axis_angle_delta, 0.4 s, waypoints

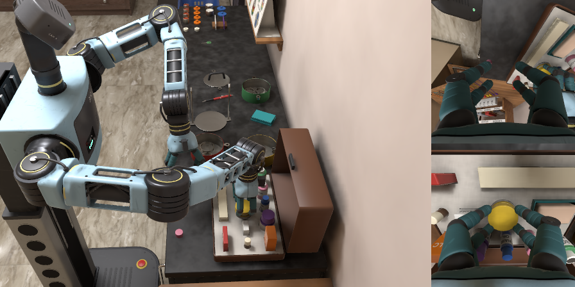R 541 -80 61, -1 1 -100, 0 100 1, 35, tips 19 -26 130, 19 26 131, -19 25 131, -19 -25 131. L 371 -23 149, 9 -33 -94, 97 26 0, 37, tips 19 27 131, 19 -26 131, -19 -26 131, -19 26 131. Base. Camera 416 -837 1013, 4 74 -68, 100 -5 0

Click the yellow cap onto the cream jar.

right position: 0.0 0.0 -0.4; gripper: 3.8; thumb: 0.0 -0.2 0.0; index: 0.0 0.2 0.0; middle: 0.0 0.2 0.0; ring: 0.0 -0.2 0.0
left position: 0.0 0.0 0.0; gripper: 3.8; thumb: 0.0 0.0 0.0; index: 0.0 -0.1 0.0; middle: 0.0 0.0 0.0; ring: 0.0 0.0 0.0
base: 0.0 0.0 0.0
